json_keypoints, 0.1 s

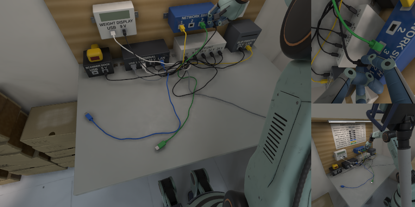R 608 -214 1033, 51 6 -86, 86 -4 51, 19, tips 0 28 102, 13 -4 143, -10 -3 143. Base. Head -15 56. Camera 55 191 1371, 54 -14 -83, -26 -97 0
{"arm": {"points": [546.6, -221.8, 1135.7, 591.2, -213.7, 1023.0, 624.6, -215.2, 1042.7], "thumb": [0.0, 28.1, 101.6], "index": [12.8, -3.8, 143.2], "middle": [-10.4, -2.7, 142.6]}, "base": [0.0, 0.0, 0.000], "head": [-0.260, 0.976]}

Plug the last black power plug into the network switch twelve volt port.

{"arm": {"points": [552.7, -205.4, 1136.0, 603.9, -214.2, 1027.3, 624.2, -213.2, 1039.3], "thumb": [0.0, 28.2, 101.5], "index": [-7.2, -1.6, 134.6], "middle": [6.4, -1.7, 134.6]}, "base": [-0.1, 0.1, 0.000]}
